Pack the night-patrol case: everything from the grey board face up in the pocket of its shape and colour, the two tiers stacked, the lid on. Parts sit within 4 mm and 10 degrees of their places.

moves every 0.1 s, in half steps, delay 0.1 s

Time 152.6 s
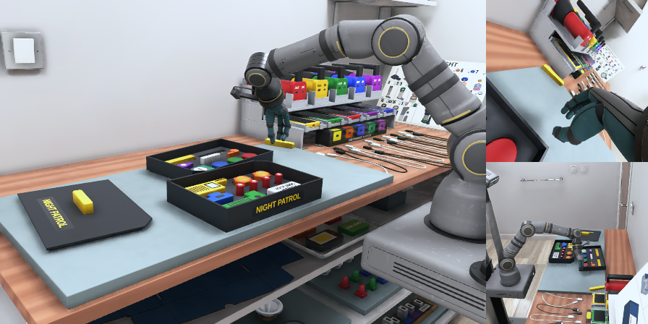C517 R526569539503600504557495582025t513521604i518558605m504558605e576503471

R535500664504490500500
R532500650502490500500
R528500628502492500500
R518506591502494500500
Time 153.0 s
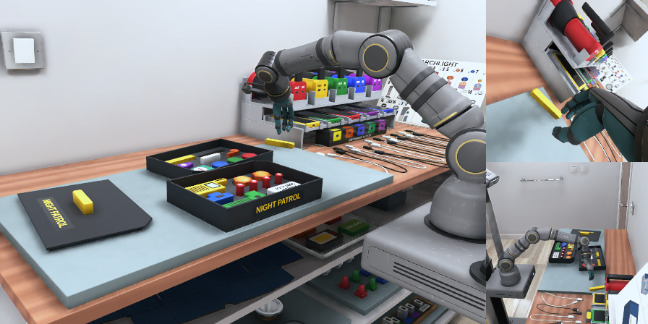C517 R532569566503600505552494585026t513520604i518559605m504558605e575511484

R511512555
R504510526
hold
hold
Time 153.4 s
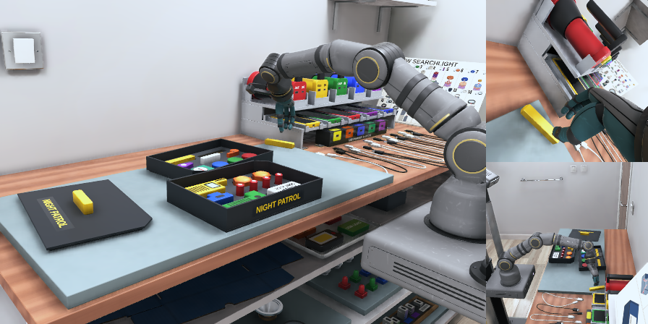C517 R534570576504600506550493586026t513520604i518559605m504558605e574517491

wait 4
R500500498
hold
hold
hold
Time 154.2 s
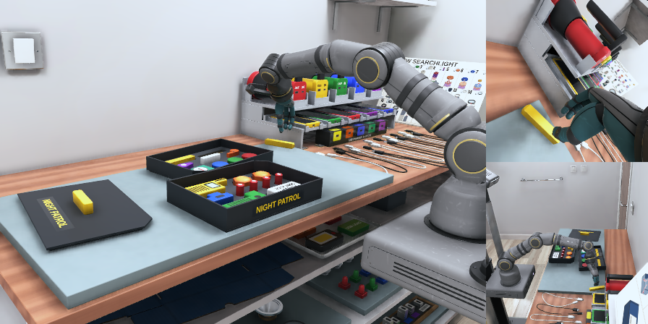C517 R534570576503600506550493586026t513520604i518559605m504558605e574517491

R500514500
R500530500
R498540500
R498540502
R500534502
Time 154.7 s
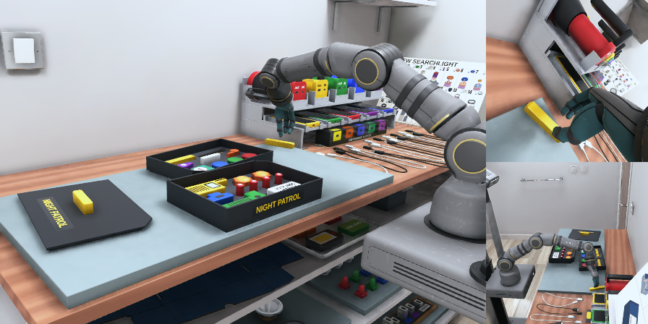C517 R534575576503600506550493586026t513520604i518559605m504558605e573518491

R502530500t500501500i500498500m500498500
R502524500t500504500i500496500m500495500
R500516500
R500508502i500496500m500495500
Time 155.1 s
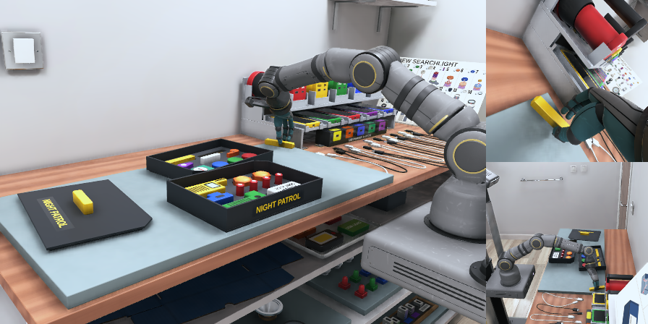C517 R534580576503600506550493586023t513521604i518557605m504557605e572519491

Rt500503500i500496500m500495500
Rt500503500i500496500m500495500
R502498500i500496500m500495500
R500484500500498500500t500498500i500495500m500501500
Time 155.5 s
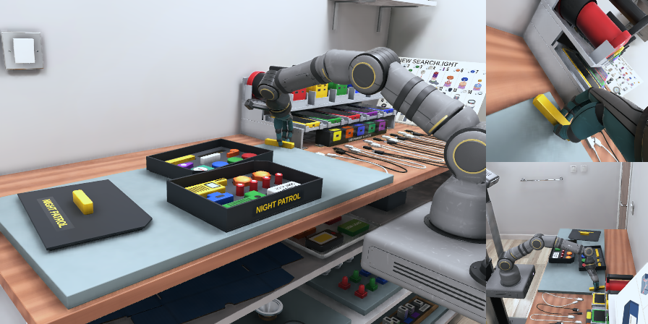C517 R533581576503600506550493586015t513524604i518552605m504551606e572520491

R496466496500496500500t500502500i500499500m500499500
R480442484500482500500t500508498i500497498m500497498
R459430468500466500500t501514496i499495497m500495498
R431442444500440500500t501515495i499493497
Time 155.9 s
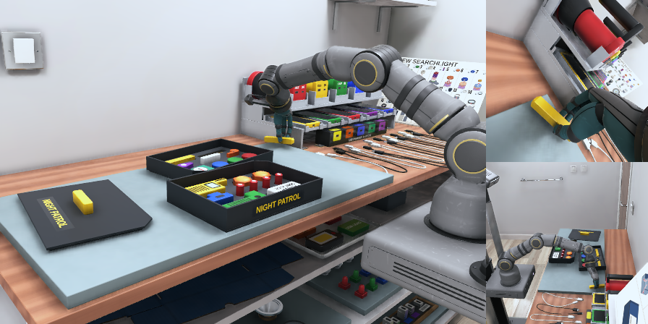C517 R532577575503600506547493588014t513524605i518551605m504551606e573518490

R405464426500422500500t501513496m500495498
R390486412500408500500i500492498e525452466
R383496408500402500500
R381498406500400500500
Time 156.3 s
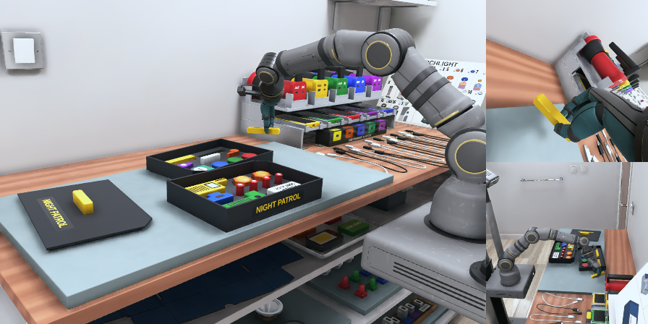C517 R518569563501600507508493599012t513526604i517551605m503550605e576509483

R381500406500398500500
R383498410500402502500
R394502419498410502500
R416510437498430502500
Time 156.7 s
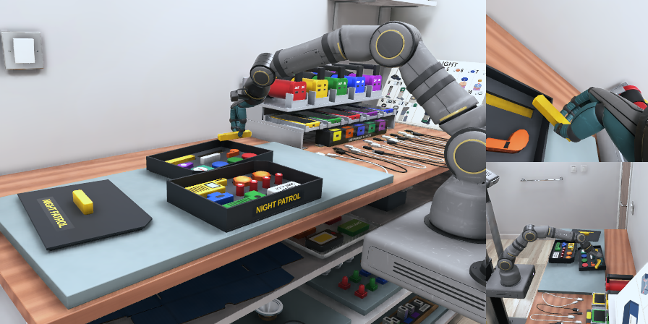C517 R497569547497600507450493586012t513526604i518550605m503550605e579506482

R442522457498450500500
R470534479498472500500
R487538493
R498528500
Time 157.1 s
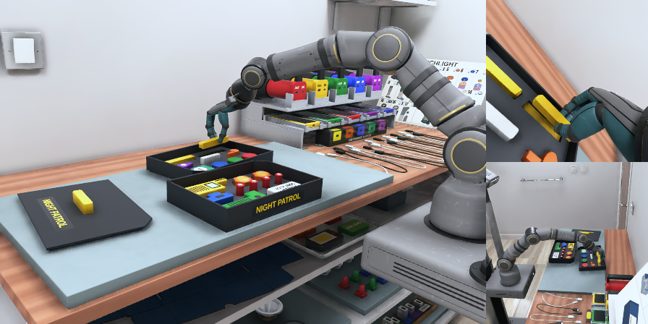C517 R485572538495600505423493564012t513526604i518550605m503550605e578510487

R502516502500500502500
hold
hold
hold
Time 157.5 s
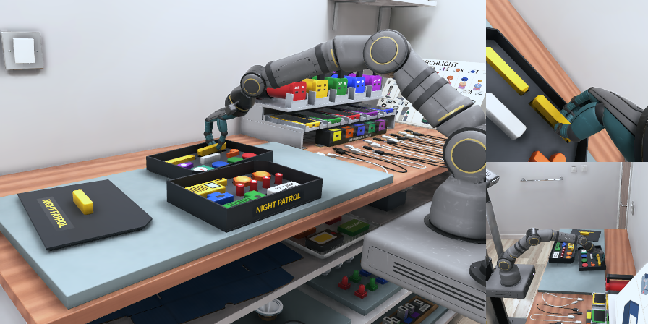C517 R484576537495600505422493563012t513526604i518550605m503550605e577511487

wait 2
R502500502496498500500
R500500504488492503500
R501500506486490503500
hold
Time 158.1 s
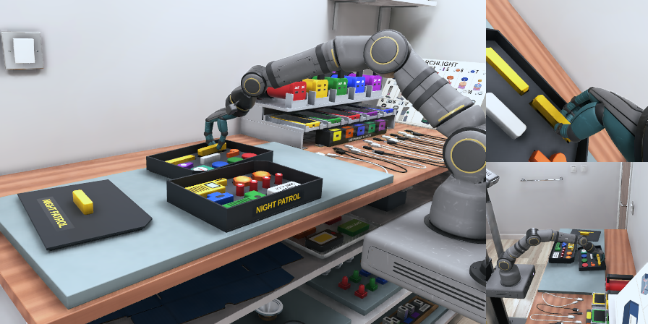C517 R485576537494600502422494562012t513526604i518550605m503550605e578511489

R502502502
R500506500
R502510500500500502500
R502510500503500506500
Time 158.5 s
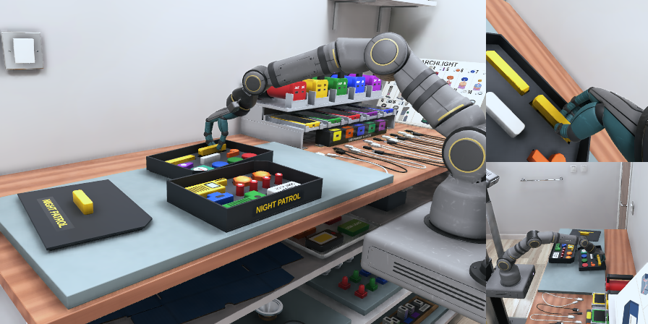C517 R484577538493600498420496559012t513526604i518550605m503550605e579513491

R504508500505500508500
R504506500
hold
R502500500t499512496
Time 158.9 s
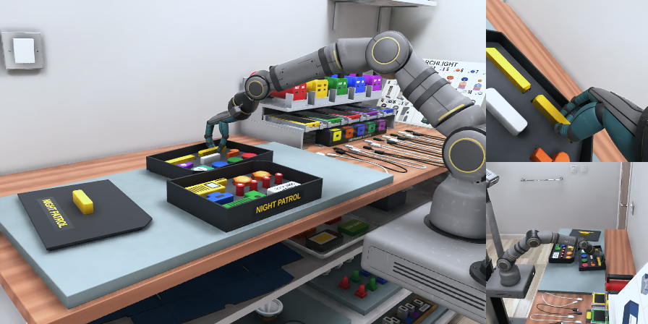C517 R485578538490599500420492559012t513526604i518550605m503550605e579511491

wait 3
Rt500511497
Rt500505499i500496499m500498499
Rt500499500i500501500m500501500
hold
Rt500498500i500502500m500502500
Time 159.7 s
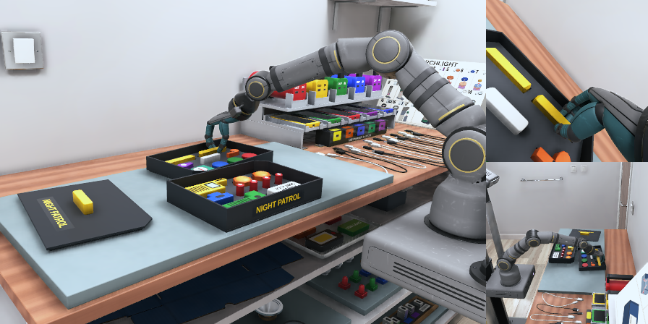C517 R485578538489599500420492559013t513525604i518551605m503551605e580511491

Rt500498500
R500496500i500501500
R500484502t500498500m500502500
R504468502502502500500
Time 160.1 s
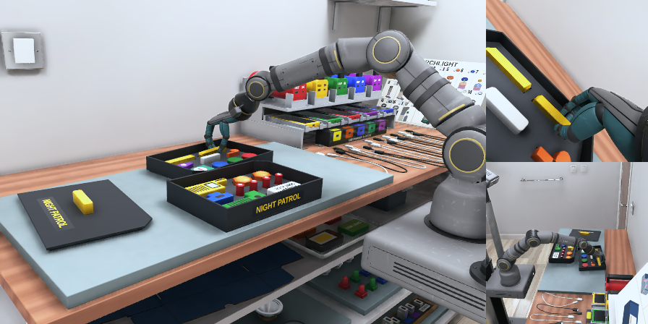C517 R485578537490599500420492559016t513524604i518553605m503552605e580511491

R515452509502516500500t499500500i500501500
R531448513500532498500t500499500i500504500m500504500
R552462525498558496500t500493501i500509500m500509500
R571480534497576494500t500487501i500514500m500514500
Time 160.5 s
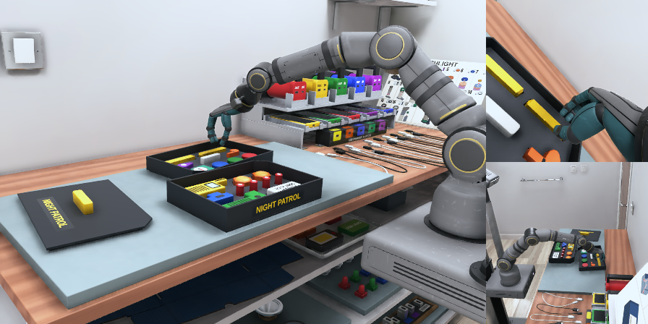C517 R487572539490599501425491565019t513523604i518554605m503554605e581508488

R584494541497590494500t500483500i500517500m500517500
R588498544497596494500t500481500i500518500m500518500
R592500546497600494500t500485500i500515500m500515500e482504482
R591498546497600494500t500490500
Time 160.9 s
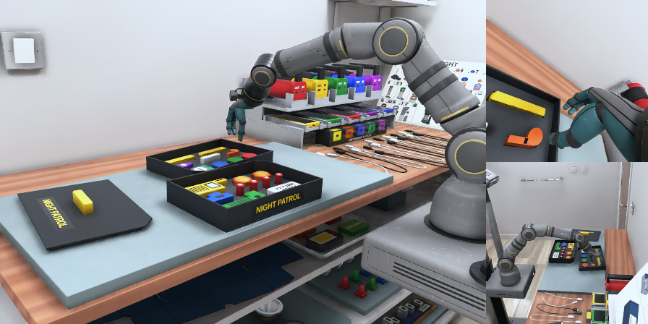C517 R500570545494600503464495593052t513507605i518572606m503572606e579504479

R592500546495600494500
R590500544495600494500
R588500542494596497500
R580500539494588497500
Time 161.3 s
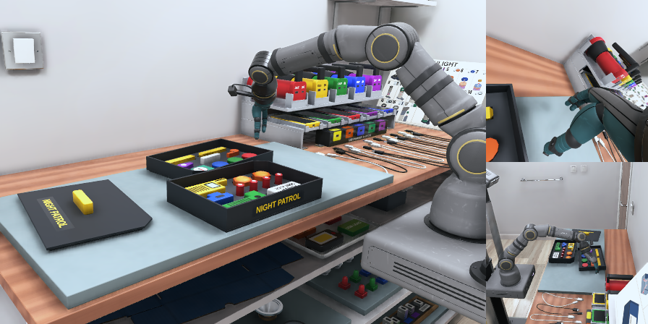C517 R516569553498600503522498597072t513497605i518581606m503581606e575507479

R563500530496568498500
R544502522496546498500
R523500510498524500500
R512500505
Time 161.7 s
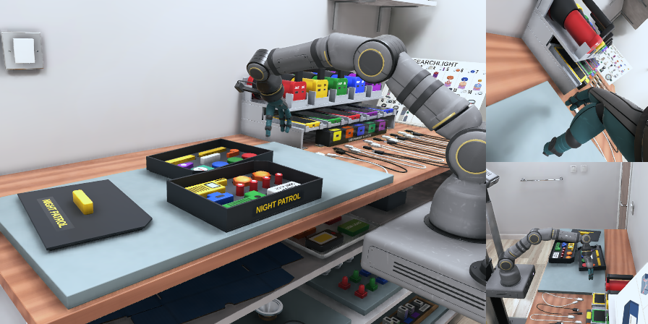C517 R527569558500600501562500578072t513497605i518581606m503581606e572514484

R504500502
hold
hold
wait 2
B500503500
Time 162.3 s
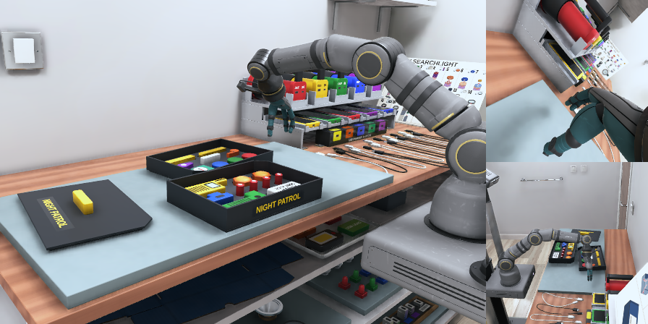C517 R529569559500600500566500575072t513497605i518581606m503581606e572514485

B500512500
B500526500
B500540500
B500552500
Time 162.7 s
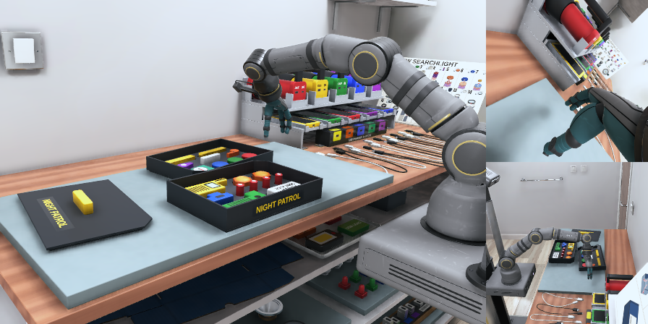C517 R524569555500600500566500575072t513497605i518581606m503581606e569514482

B500560500
B500565501
B500567501
B500567500
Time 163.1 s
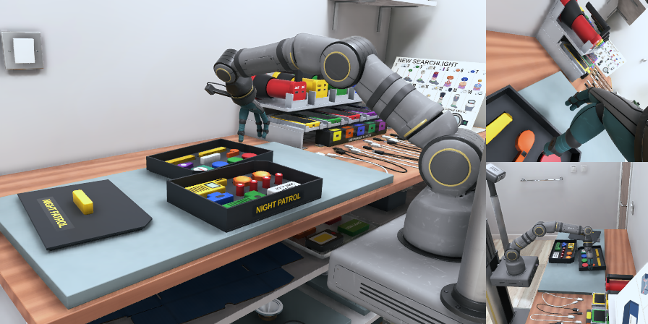C517 R506569537500600500565500576072t513497605i518581606m503581606e552514466

B500563500
B500555500
B500544500
B500532500
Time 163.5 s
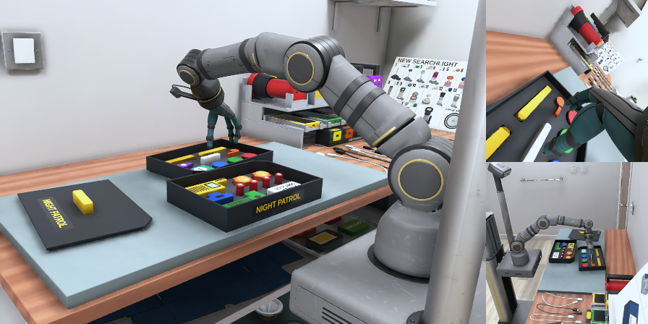C517 R488569520500600500565500576072t513497605i518581606m503581606e533514449

B500518500
hold
hold
hold
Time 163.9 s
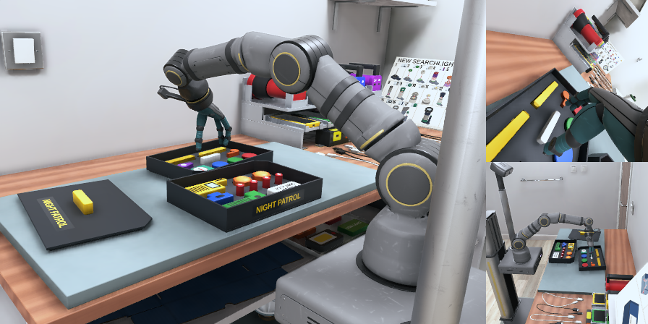C517 R484569516500600500566500576072t513497605i518581606m503581606e527514443

hold
hold
hold
hold
R500516500
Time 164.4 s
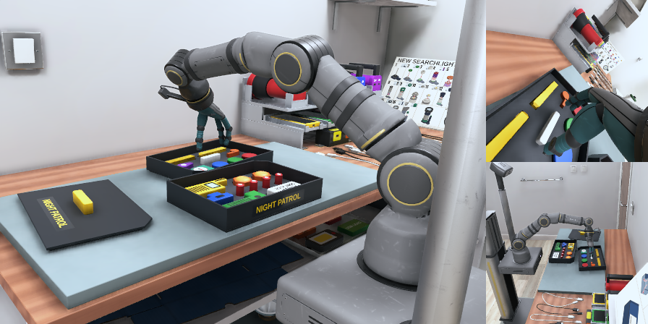C517 R484569516500600500566500576072t513497605i518581606m503581606e527514443

R498532498
R498542498
R498538500
R502530502
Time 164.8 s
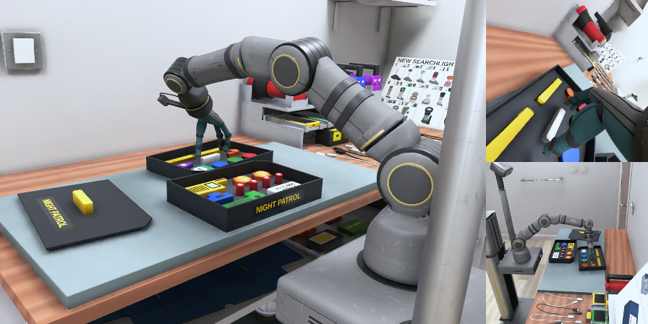C517 R483574516500600500566500576072t513497605i518581606m503581606e526515443

R502522502
hold
hold
R500500500
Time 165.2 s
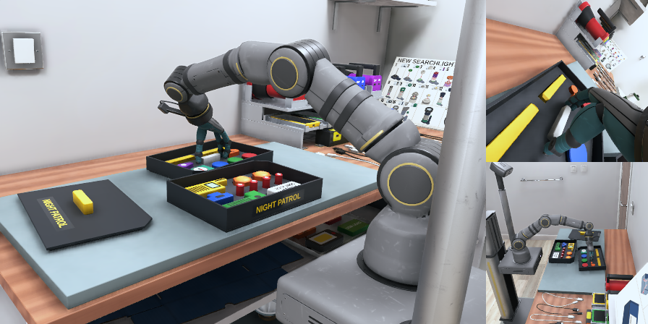C517 R483578516500600500565500576072t513497605i518581606m503581606e526516443

Rt500502500i500499500m500498500
Rt500508500i500493500m500492500
Rt500511500i500489500m500489500
Rt500510500i500490500m500489500
Rt500499500i500502500m500488500
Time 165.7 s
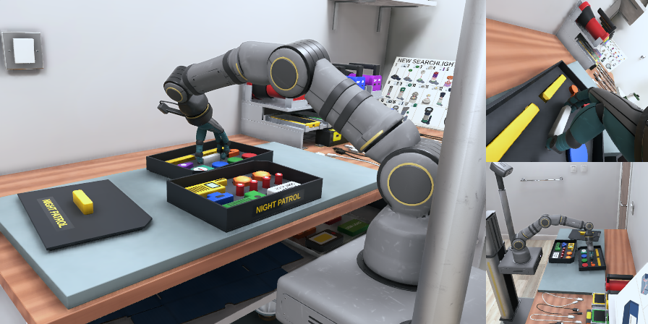C517 R483578516500600500566500576058t513504605i518575606m503573606e526516443

Rt500505500i499498500m500499499
Rt501518499i499489500m501499499
Rt502531495i499480498m501495498
R502498502500500498500t502533494i499478498m501492498
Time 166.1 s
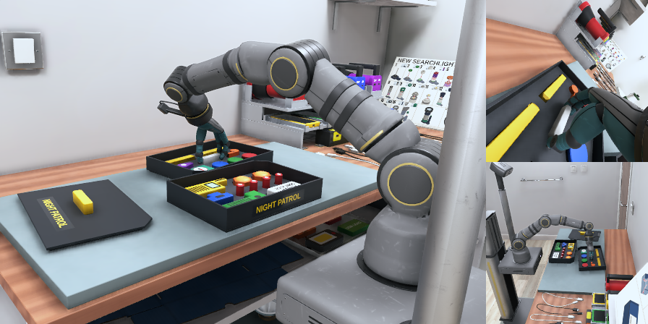C517 R483578516500600500566500576054t513505605i518575606m503569605e526516443

R502494504495500494500t502534493i500476497m500489498
R501488506491500487500i499474497m500493499
R501478506486500483500i499474496
R498470504484500481500t502533492i499473496m501500500
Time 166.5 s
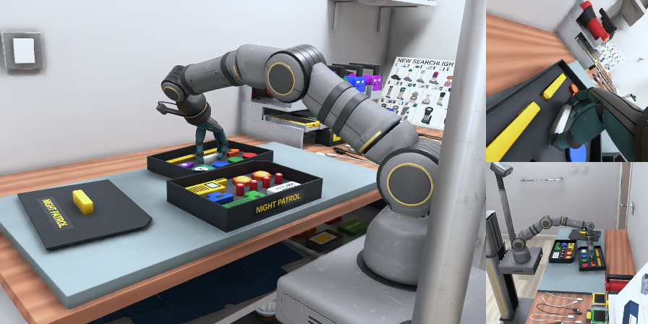C517 R483578516505600497566500575048t512508605i518576605m503560603e525518444

R498464500487500485500
R500462500491500489500
R502468500
Rt504531493i497471496m500499500
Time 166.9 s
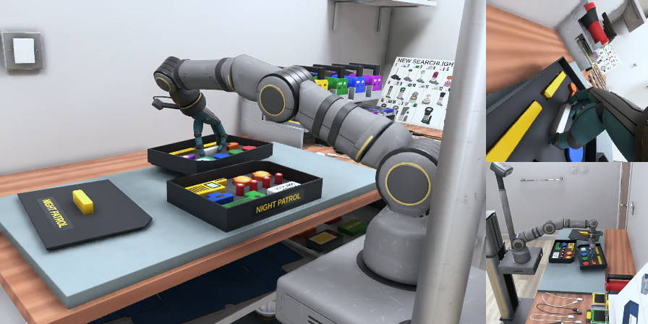C517 R483573516513599489566499575048t512509604i520577605m504561604e522528449

hold
hold
hold
Re507498505
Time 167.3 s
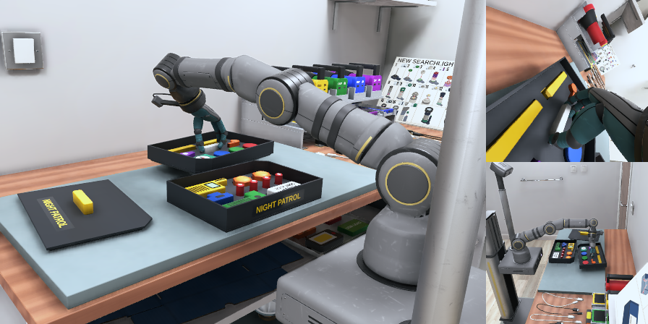C517 R483572516514598489566499575048t513509605i519577605m503561604e522529450

hold
Re514498517
R502494500
Re518502522
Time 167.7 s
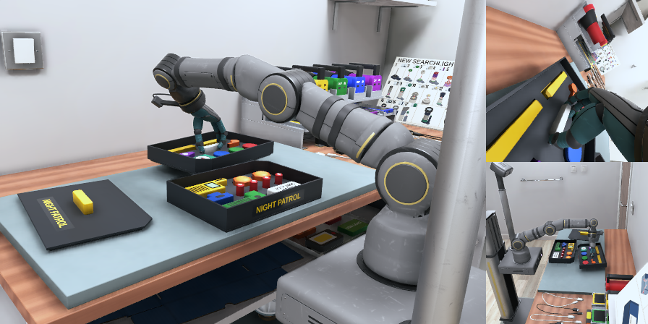C517 R483572516514598489566499575048t513509605i519577605m503561604e523529451

hold
Re516508521
Rt504531493
Re514512521
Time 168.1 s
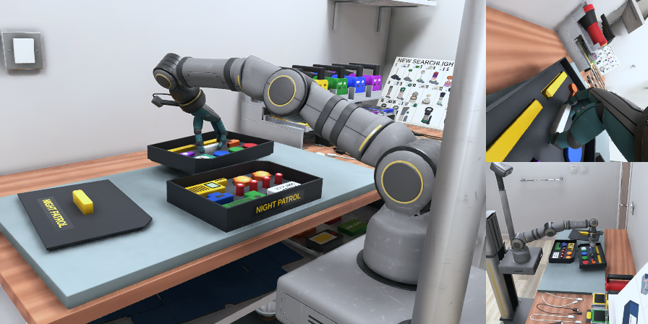C517 R483572516514598489566499575048t513509605i519577605m503561604e525530454

hold
Re512516519
hold
R502486500
